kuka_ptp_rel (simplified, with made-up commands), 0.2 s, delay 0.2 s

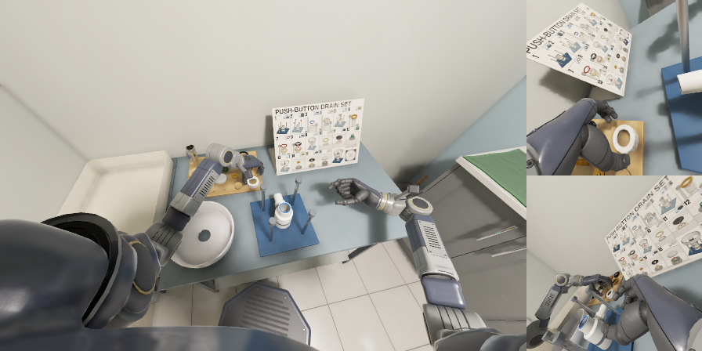R joints 57 38 -63 62 118 -82 -11, 477 -149 150, -42 90 -14, 90 43 0, 28, tips 15 17 124, 15 76 125, 7 44 74, -10 40 66, -22 39 59. L joints 41 34 -54 85 39 -69 -18, 552 168 59, 0 0 -100, -84 54 0, 66, tips 15 -6 125, 24 -87 126, 6 -87 125, -10 -41 66, -22 -39 60. Torso joints 629. Base. Head 13 52. Camera 107 17 664, 60 14 -79, 23 -97 0

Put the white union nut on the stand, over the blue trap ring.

R: GRIP(27.4)
L: PTP_REL {A1 0.50, A2 -1.80, A3 -0.38, A4 -1.62, A5 -0.60, A6 2.33, A7 -1.85}
